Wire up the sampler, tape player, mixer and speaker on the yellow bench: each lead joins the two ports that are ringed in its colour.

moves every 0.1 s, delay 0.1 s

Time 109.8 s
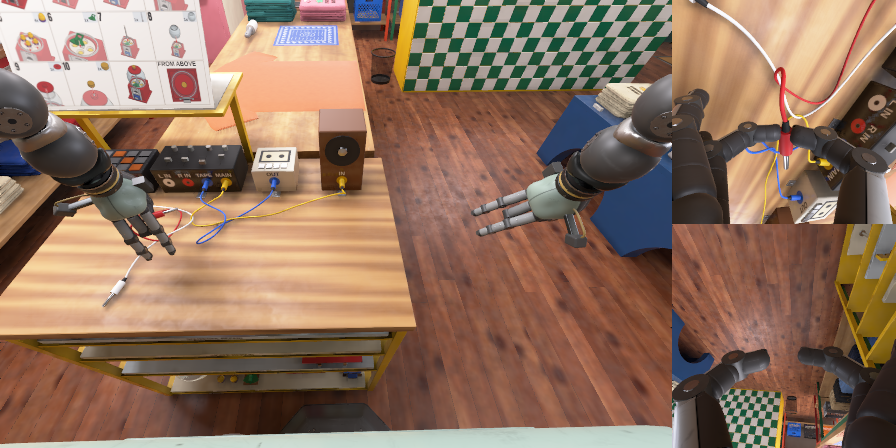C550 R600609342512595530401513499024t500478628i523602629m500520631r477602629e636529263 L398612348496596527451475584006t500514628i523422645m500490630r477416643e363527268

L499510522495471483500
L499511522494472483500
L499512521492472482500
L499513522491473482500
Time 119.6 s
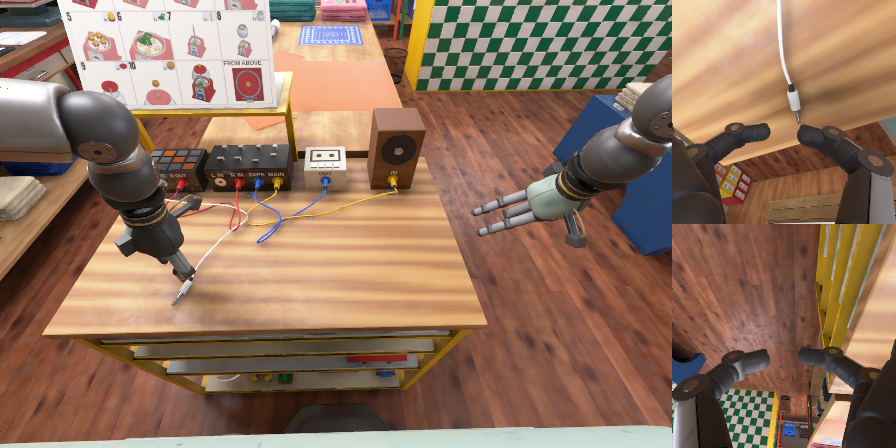C550 R600609342512595530401513499024t500478628i523602629m500520631r477602629e636529263 L417616319483598496582512444024t500521629i523398629m500480630r477397629e378511281

L501510499500497500500
L501522500500494500500
L501529500500493500500
L502529500500494500500
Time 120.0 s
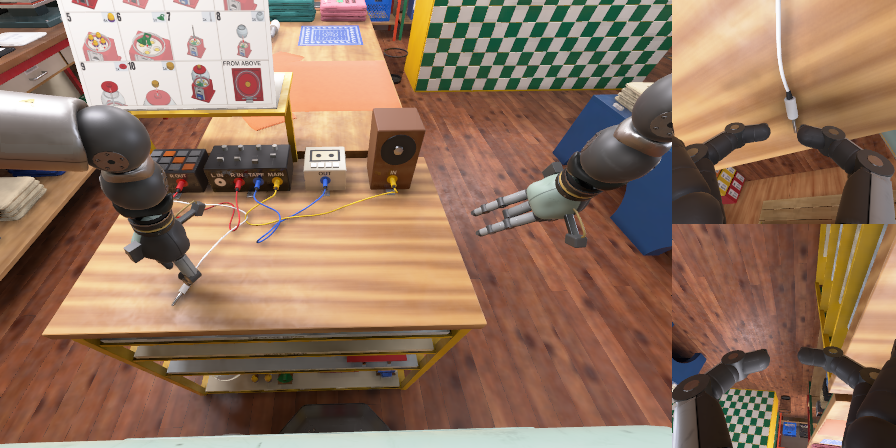C550 R600609342512595530401513499024t500478628i523602629m500520631r477602629e635529263 L417624319483598495586512450024t500521629i523398629m500480630r477397629e379515285

L501524499
L500517499
L500513499
L500511499
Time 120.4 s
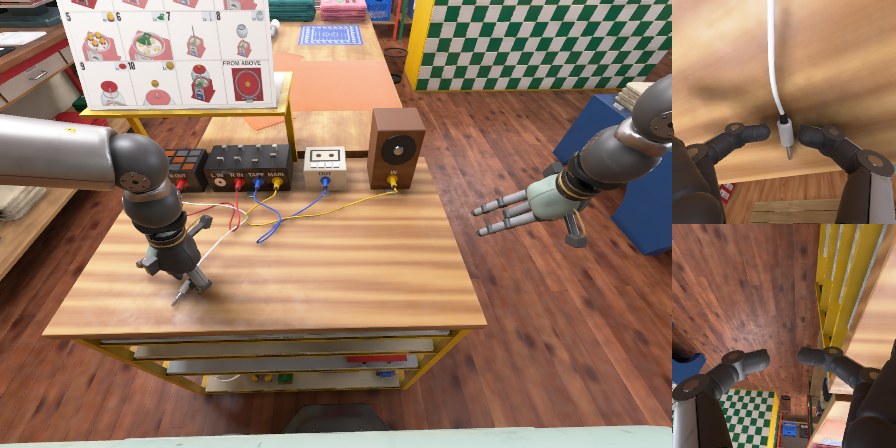C550 R600609342512595530401513499024t500478628i523602629m500520631r477602629e635529263 L418633319483598494587512452024t500521629i523398629m500480630r477397629e380520289

L499506499
L499503500t500501501
hold
hold
Lt500500502m500501500
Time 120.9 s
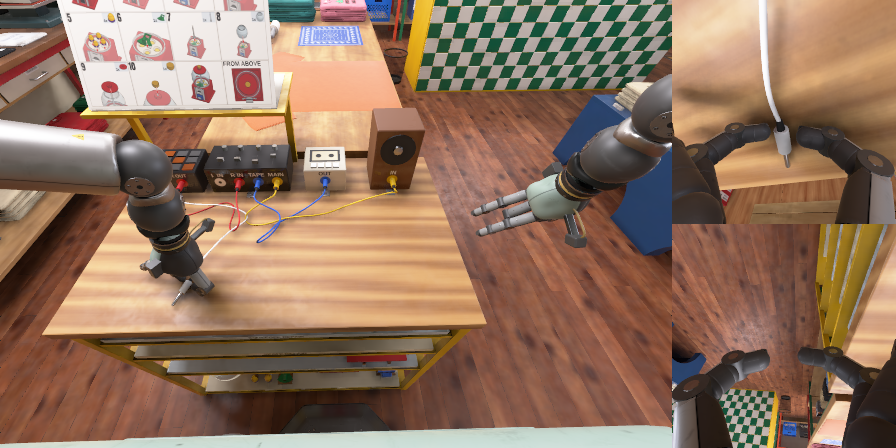C550 R600609342512595530401513499024t500478628i523602629m500520631r477602629e635529264 L418634319483598494587512452023t500520627i523398629m500480630r477397629e380521290

Lt500497502m500505501
hold
L498502499m500505500
Lt500498502m500506500
Lt500498501m500506499
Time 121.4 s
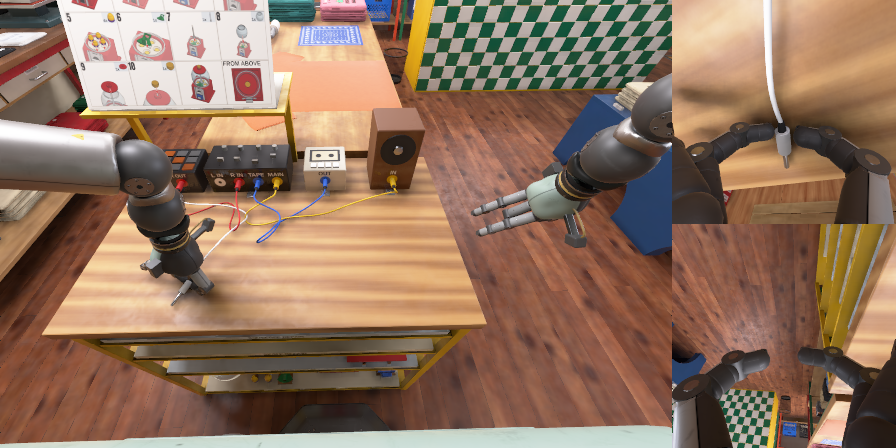C550 R600609342512595530401513499024t500478628i523602629m500520631r477602629e635529264 L418634319483598494587512452015t500517628i523398629m500485631r477397629e380521290

Lm500505500
L498502499500500500500t500502501m500501499
Lt500499500i500501501m500504497r500502502
Lt500497499i500503503m500509495r500506505
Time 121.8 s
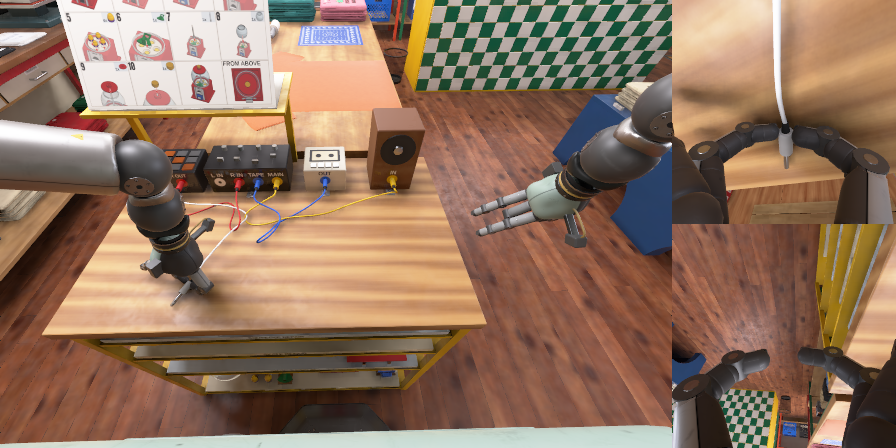C550 R600609342512595530401513499024t500478628i523602629m500520631r477602629e635529264 L418634319484598494587512452011t500517627i523398629m500488631r477397629e379521289

Lt500494498i500505504m500512493
L498498498i500506505m500510494r500506505
L498494498t500493498i500506505m500510495r500506505
L499490499i500506505m500510495r500506505
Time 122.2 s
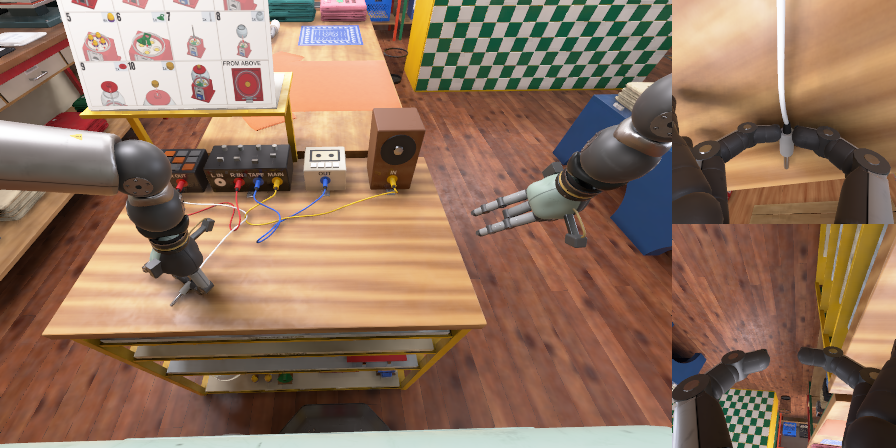C550 R600609342512595530401513499024t500478628i523602629m500520631r477602629e635529263 L418634319483598494587512452008t500516628i523403633m500490629r477403634e379521289

L500487499t500493497i500507505m500511495r500507505
L500486499t500493497i500507504
L500487499i500507504m500512494
L499492499i500507504r500504502
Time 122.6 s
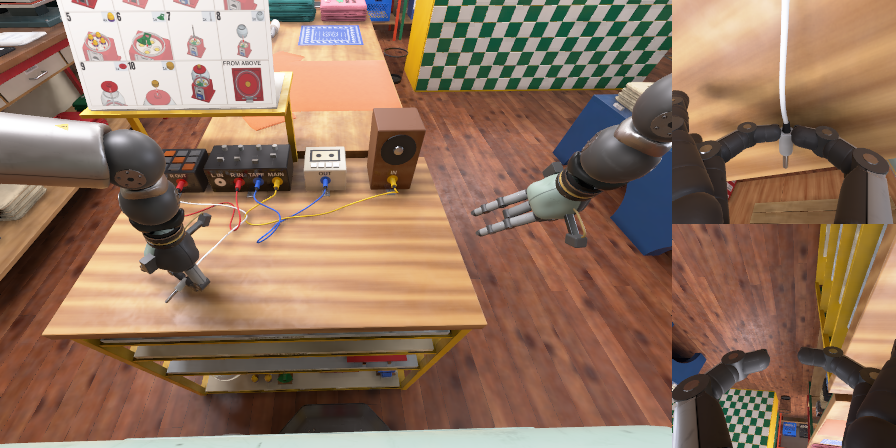C550 R600609342512595530401513499024t500478628i523602629m500520631r477602629e635529263 L418629319483598494587512452008t500515628i523411639m500490630r477410639e379518287

L499497499i500507504r500504502
Li500507504r500505503
Li500506503r500505503
L500498499501499500500t500491495m500514491r500504502
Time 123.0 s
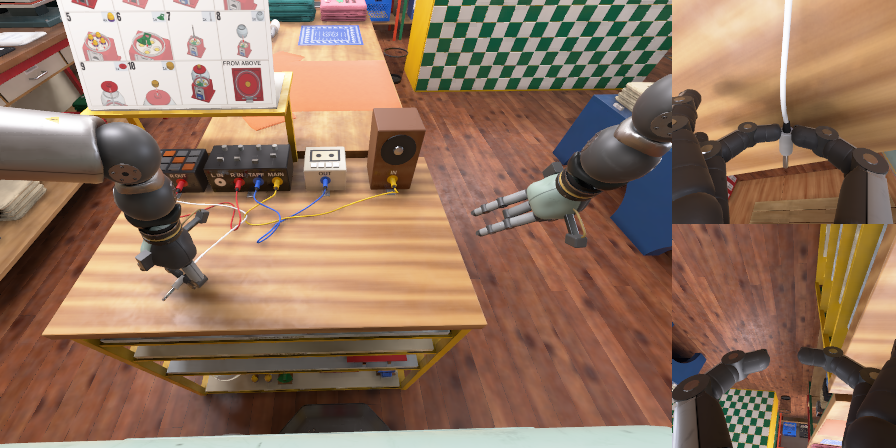C550 R600609342512595530401513499024t500478628i523602629m500520631r477602629e635529263 L418627319483598494587512452007t500515628i523418643m500490631r477415642e379518286

L500494500502493499500t500485491i500501500m500523484r500501500
L500488502505486498500t500481488m500528478r500501500
L499483505509479497500t500482487i500501500r500502501
L499481507511473495500t500480487i500501501m500529478r500504502
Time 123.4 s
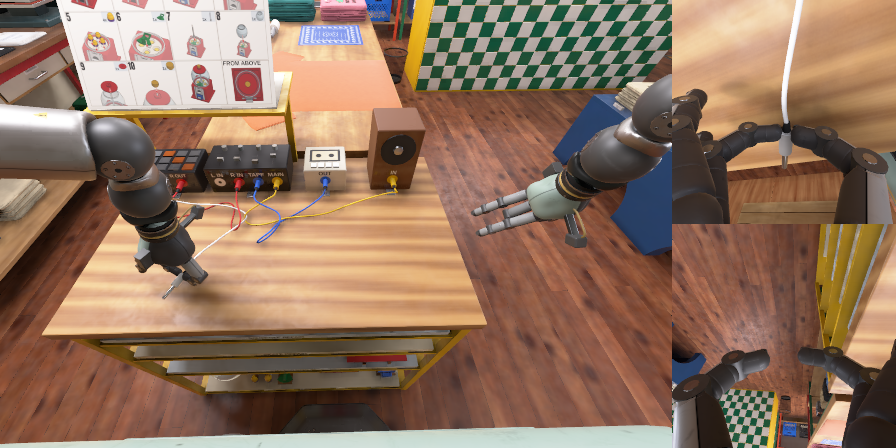C550 R600609342512595530401513499024t500478628i523602629m500520631r477602629e635529263 L418624320486599497593512467006t500515628i523420644m500491630r477418643e375517282

L500482509512470494500t500481487
L500483511513468494500i500501501m500529477
L500485512513467493500
L500487512511468493500
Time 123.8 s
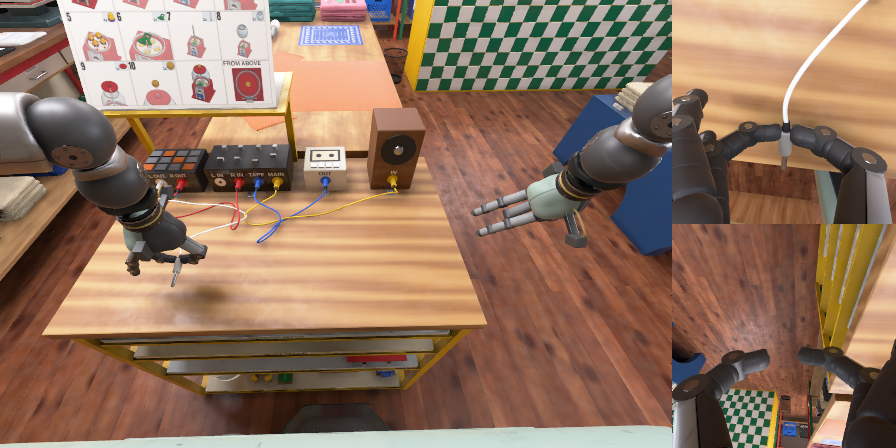C550 R600609342512595530401513499024t500478628i523602629m500520631r477602629e636529263 L418616325493599511599506514006t500514628i523421645m500491631r477421645e368520274

L500488513510467492500e495499491
L501489514510467492500e498499495
L501491514509467492500e499501499
L500493513507467491500
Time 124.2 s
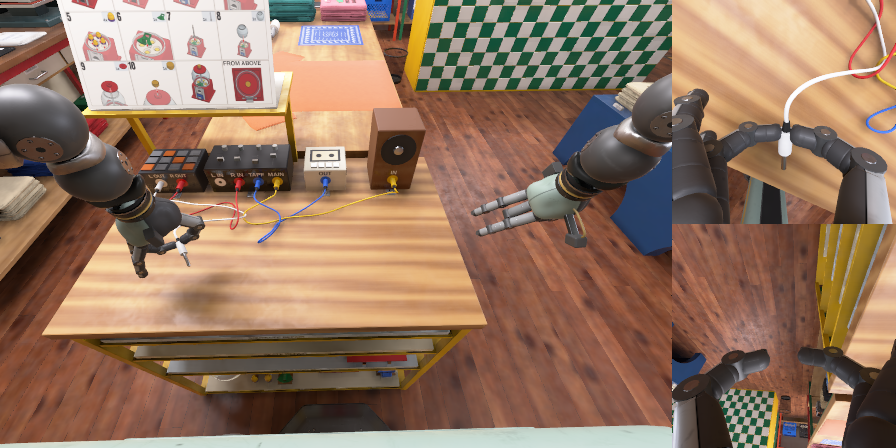C550 R600609342512595530401513499024t500478628i523602629m500520631r477602629e636529263 L419611332496597524579489560006t500514628i523422645m500491631r477421645e367520271

L500494514506467491500
L501496515505467491500
L501497516505467490500
L501499515504467489500e504500507
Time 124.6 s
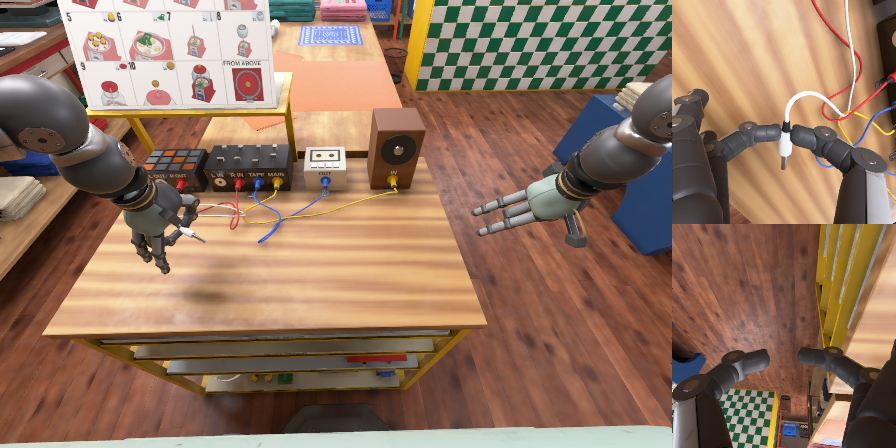C550 R600609342512595530401513499024t500478628i523602629m500520631r477602629e636529263 L419609339495595530538474589006t500514628i523422645m500491631r477421645e368521273

L500501515502467488500e506499509
L500502515501468488500
L501504516500468487500
L501506517499467486500
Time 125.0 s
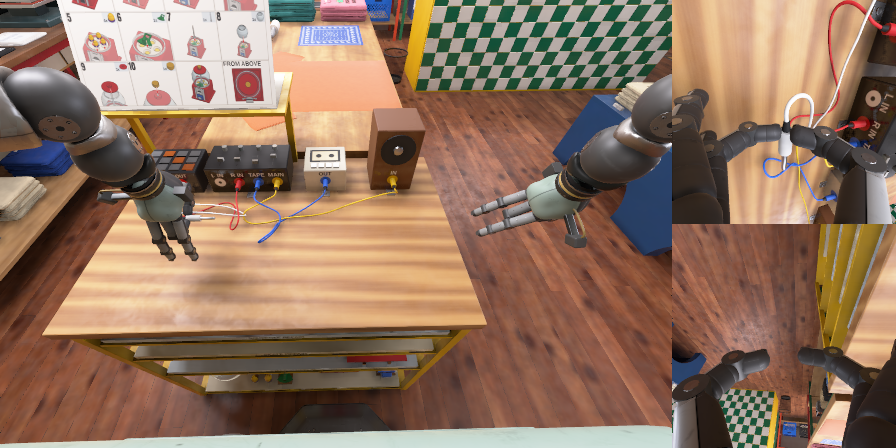C550 R600609342512595530401513499024t500478628i523602629m500520631r477602629e635529263 L419611346497595530486470594006t500514628i523422645m500491631r477421645e369522277

L500507517497468486500
L501509517496469485500
L501510518495469484500e505509511
L500511518493469484500e506509512
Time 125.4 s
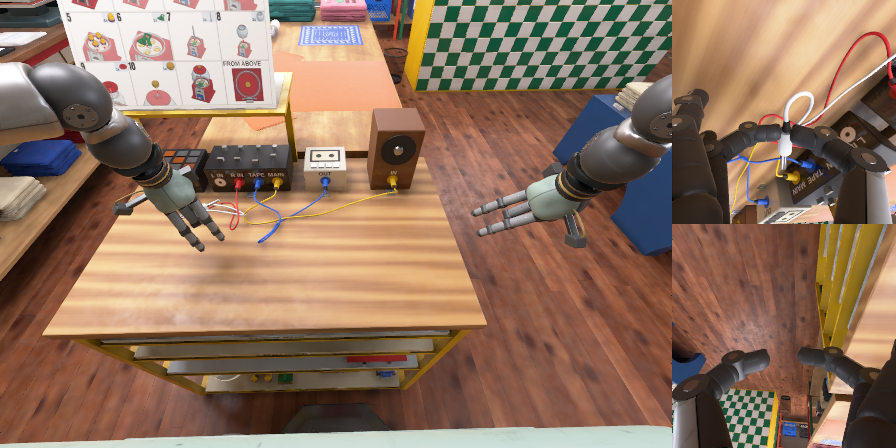C550 R600609342512595530401513499024t500478628i523602629m500520631r477602629e635529263 L420615354505597525437483576006t500514628i523422645m500491631r477421645e371526281

L500511518491470484500e506511513
L501513519490470483500e506515514
L500513520490471483500t500481485i500501500m500529477r500501500e507516514
L500513519490474485500
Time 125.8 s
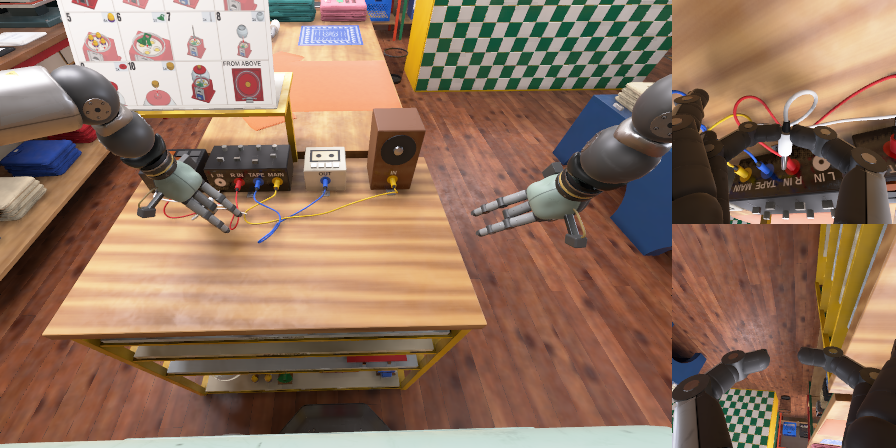C550 R600609342512595530401513499024t500478628i523602629m500520631r477602629e636529263 L420620362519597516408512539006t500514628i523422645m500491631r477421645e374532287

L500511516492479488500
L500508513494485492500
L500505509496490495500
L500503506498494497500
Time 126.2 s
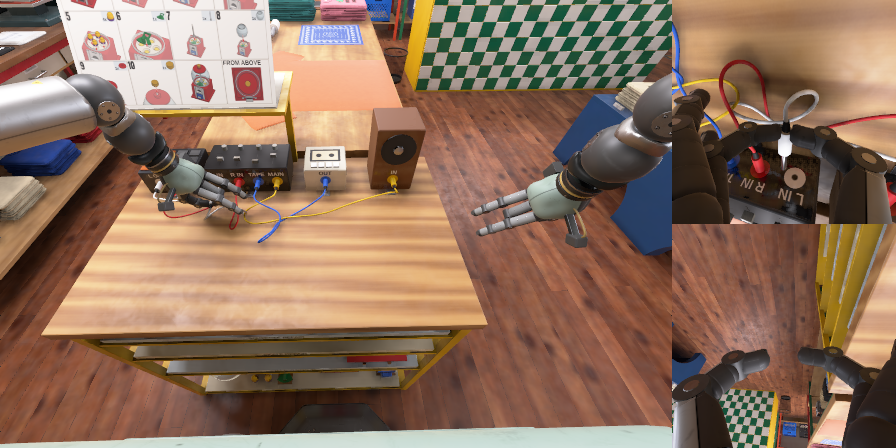C550 R600609342512595530401513499024t500478628i523602629m500520631r477602629e636529263 L420625369530595512405529509006t500514628i523423645m500491631r477422645e377536291

hold
hold
hold
L498500506497499500500
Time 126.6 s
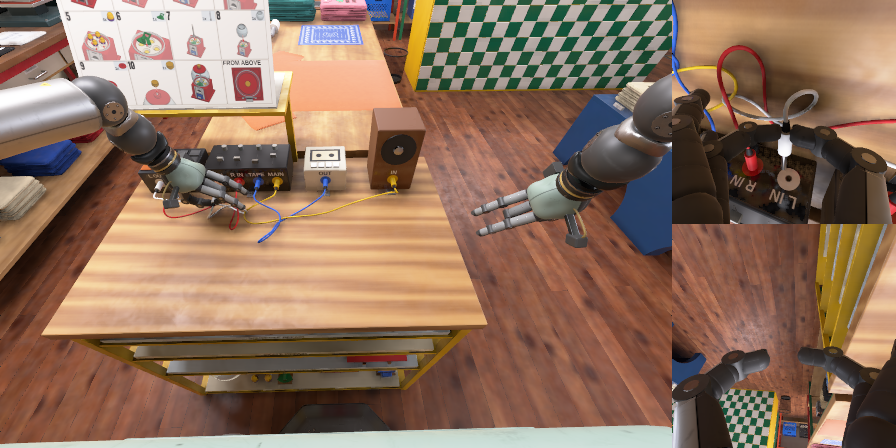C550 R600609342512595530401513499024t500478628i523602629m500520631r477602629e636529263 L420626370531594512405531505006t500514628i523423645m500491631r477422645e377537291

L496501512494498500500
L498501514
L499499513
L499498510
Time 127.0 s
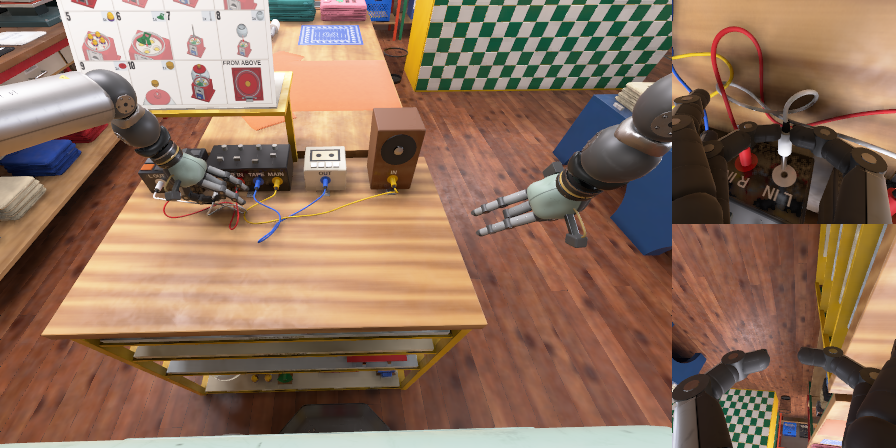C550 R600609342512595530401513499024t500478628i523602629m500520631r477602629e635529263 L419626376531595508405531502006t500514628i523423645m500491631r477422645e384537298

L499499509
L500499510500500500500
L500499511
L500499511503503501500
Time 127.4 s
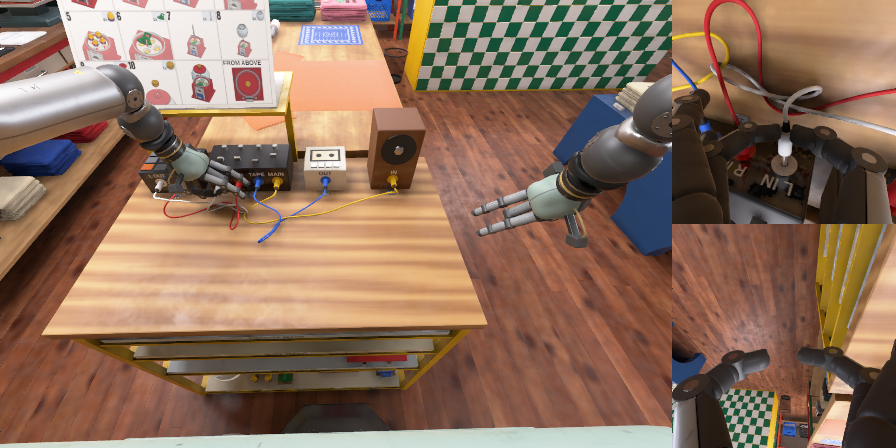C550 R600609342512595530401513499024t500478628i523602629m500520631r477602629e636529263 L419626380531595507405531501006t500514628i523423645m500491631r477422645e389537302

L500499510505505501500
L500497510506507500500
L500498511507507500500m500529478
L501498512
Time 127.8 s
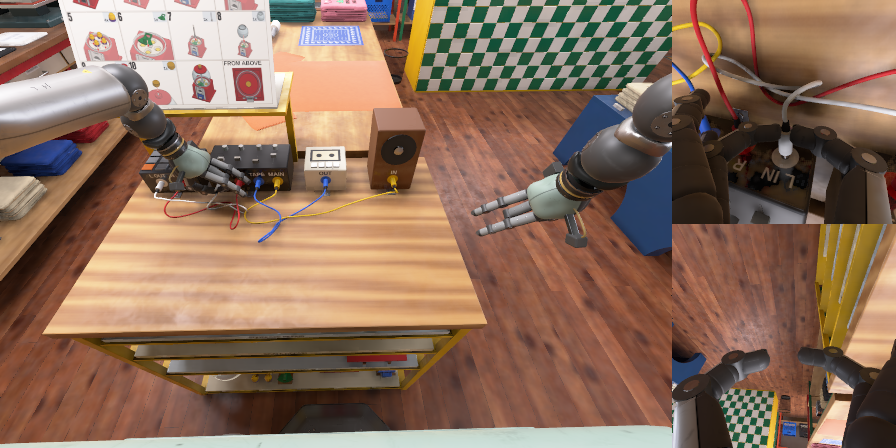C550 R600609342512594530401513499024t500478628i523602629m500520631r477602629e636529264 L419626384531594511405530510006t500514629i523423645m500491631r477422645e389538303

L501497513502502500500
hold
Lt500481487m500530476
L501498510
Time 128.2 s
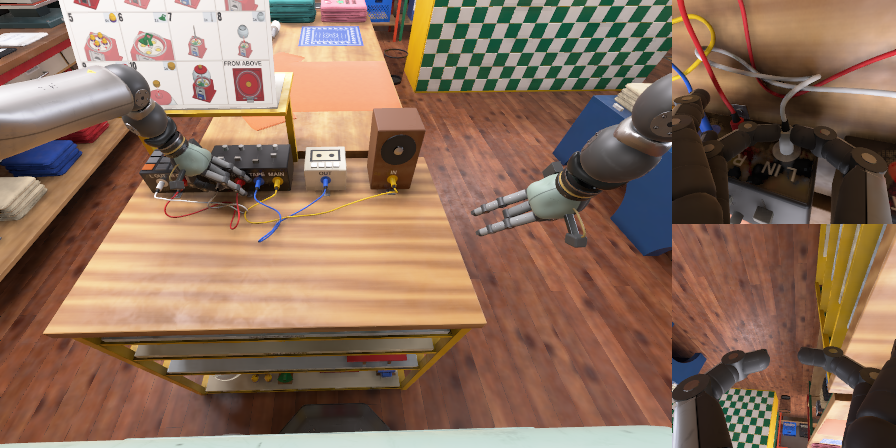C550 R600609342512594530401513499024t500478628i523602629m500520631r477602629e635529265 L419626386531594511405530513006t500514629i523423645m500490631r477422645e391538305

hold
hold
L501499504t500485491m500524483
L501499499t500495497m500510495
L501500498t500500499m500501501
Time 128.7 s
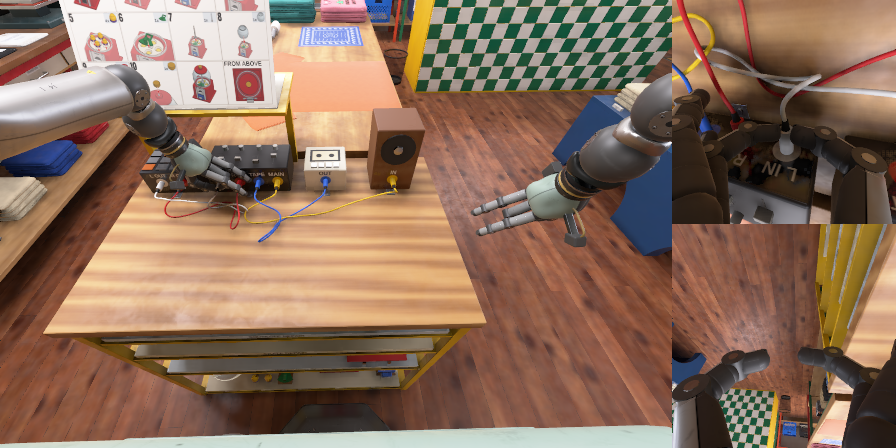C550 R600609342512595530401513499024t500478628i523602629m500520631r477602629e635529264 L418626386531594512405529513006t500515629i523423645m500491631r477422645e389538303

Lt500500499m500499500
L501500499t500501500
L501499497
L501495489t500502500i500498499m500498500r500498499
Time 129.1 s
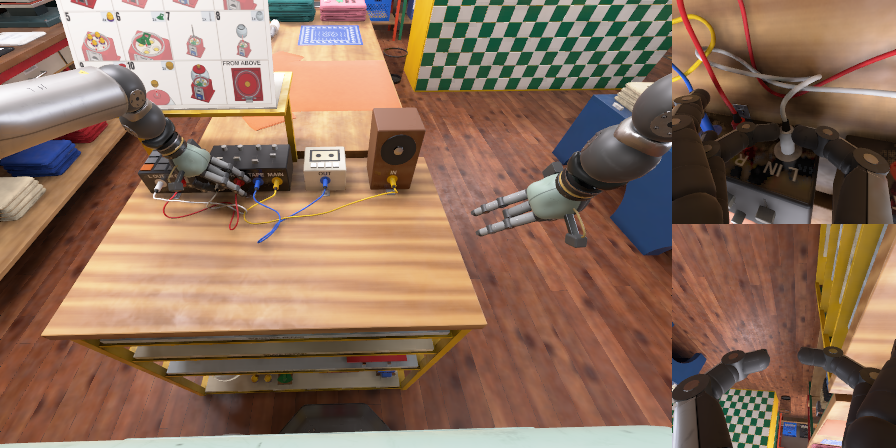C550 R600609342512595530401513499024t500478628i523602629m500520631r477602629e636529263 L419626384531594512405530513010t500516629i523423645m500489631r477422645e388537302

L501490481t500506500i500491495m500492499r500491495
L499481477501499502500t500509500i500486493m500490500r500486492e483486483
L494475474502498506500t500506500i500482490m500493500r500486492
L484474464505495512500t500501500i500487492r500484490
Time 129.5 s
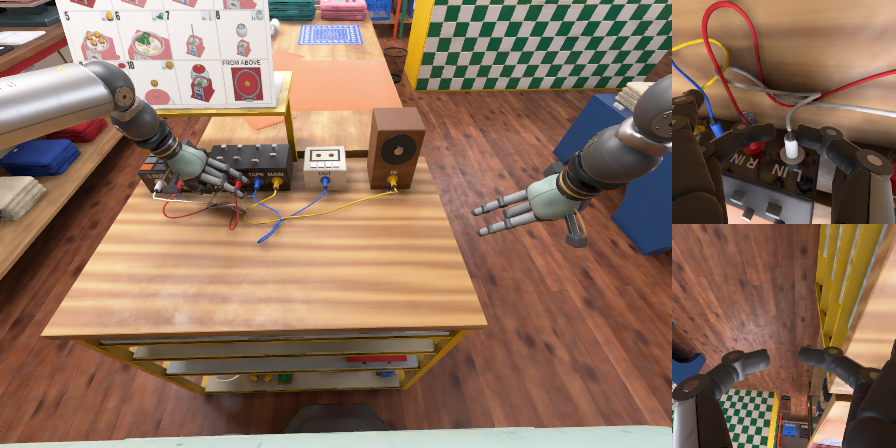C550 R600609342512595530401513499024t500478628i523602629m500520631r477602629e636529263 L419620377529595514405527513022t500522629i523413640m500482631r477413640e380532293

L475477455507493517500i500489492r500488492
L467481449508492519500i500493494r500491493
L462487448507492518500
L462492450505493515500i500498498e477502461
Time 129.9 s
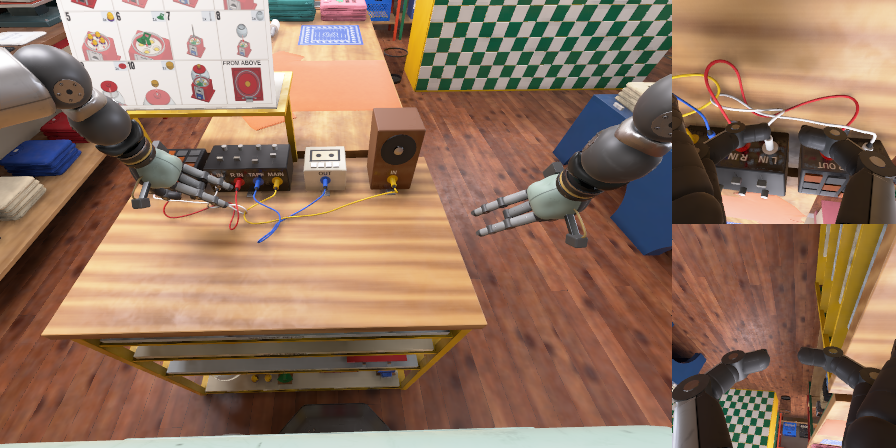C550 R600609342512595530401513499024t500478628i523602629m500520631r477602629e636529263 L406611357503597526400502504024t500522628i523399631m500480631r477399631e365529274

L464495454504494512500i500497497r500497498e480506463
L471497464502496507500e484510469
L480499476500498503500r500498498e490509479
L490500488
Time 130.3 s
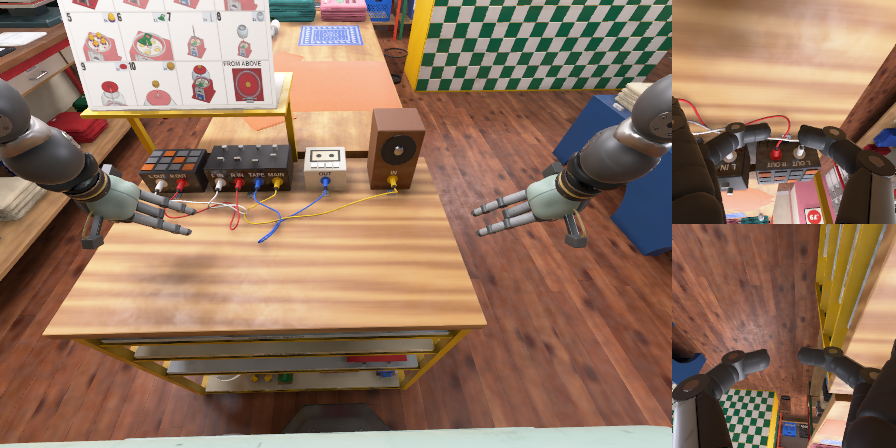C550 R601609342512595530401513499024t500478628i523602629m500520631r477602629e636529264 L392609340487594531401488496024t500522629i523400632m500480631r477398630e358533260

hold
L500500499
hold
L500499499
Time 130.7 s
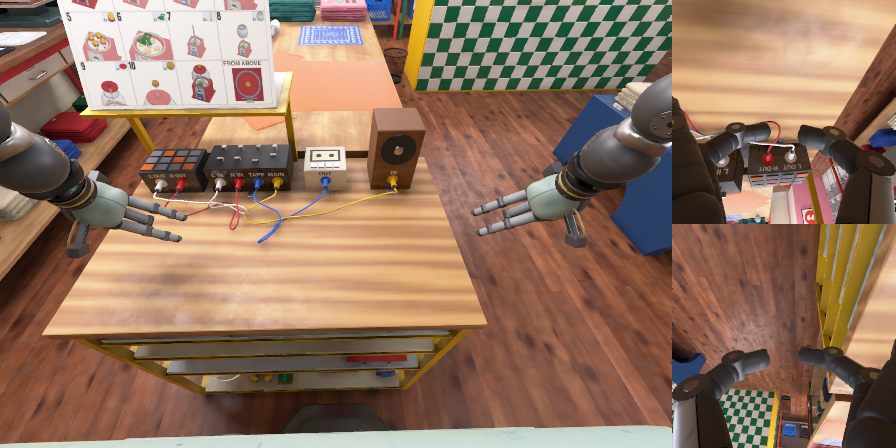C550 R600609342512595530401513499024t500478628i523602629m500520631r477602629e635529263 L390609338486594530401487496024t500522629i523400632m500480631r477397629e357533258

hold
hold
hold
hold
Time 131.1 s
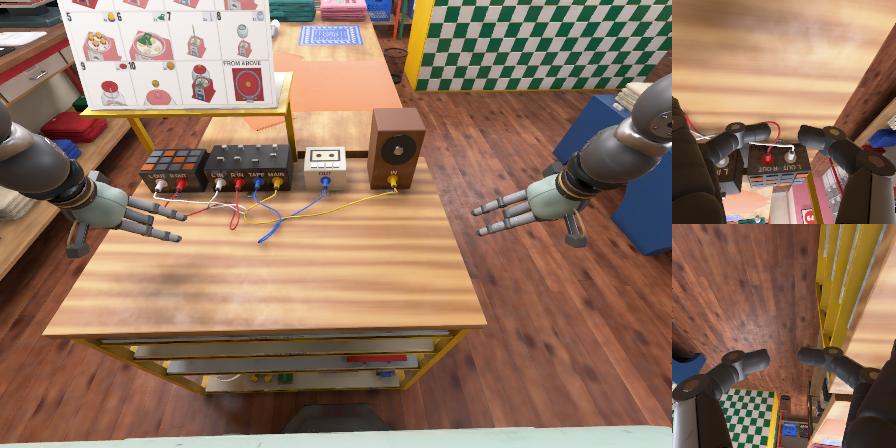C550 R600609342512595530401513499024t500478628i523602629m500520631r477602629e636529263 L390609338486594530401487496024t500522629i523400632m500480631r477397629e357533259

hold
hold
hold
hold
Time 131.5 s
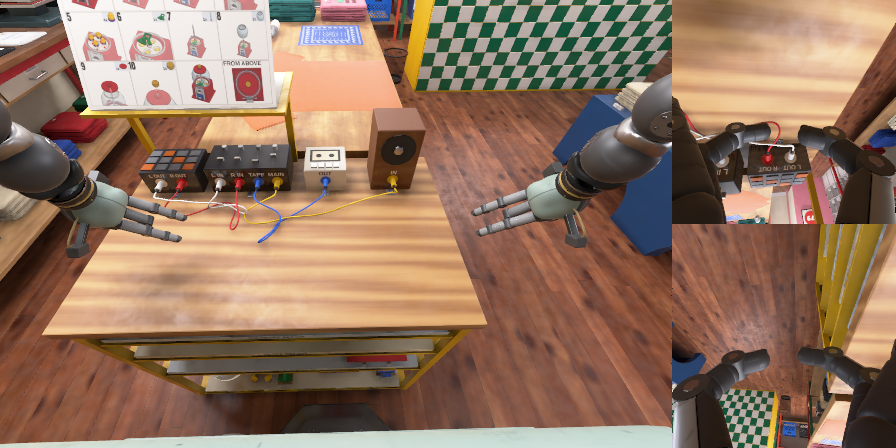C550 R600609342512595530401513499024t500478628i523602629m500520631r477602629e636529263 L390609338486594530401487496024t500522629i523400632m500480631r477397629e357533259

done
